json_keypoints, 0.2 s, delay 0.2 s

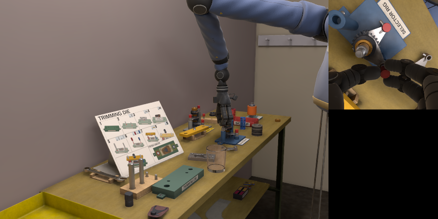R 480 -494 93, -2 9 -100, -23 97 9, 3, tips 0 -15 158, 15 11 160, -15 11 160. Base. Camera 791 1245 573, 0 -98 -22, -100 1 -3
{"arm": {"points": [482.1, -504.9, 212.6, 482.7, -505.2, 92.1, 477.2, -482.5, 94.3], "thumb": [0.0, -15.1, 158.2], "index": [15.2, 10.7, 159.9], "middle": [-15.2, 10.9, 159.6]}, "base": [0.0, 0.0, 0.000]}

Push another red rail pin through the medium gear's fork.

{"arm": {"points": [482.2, -504.9, 203.5, 482.4, -503.7, 83.1, 477.7, -484.3, 85.0], "thumb": [0.0, -11.1, 156.0], "index": [15.2, 7.1, 158.0], "middle": [-15.2, 7.3, 157.7]}}
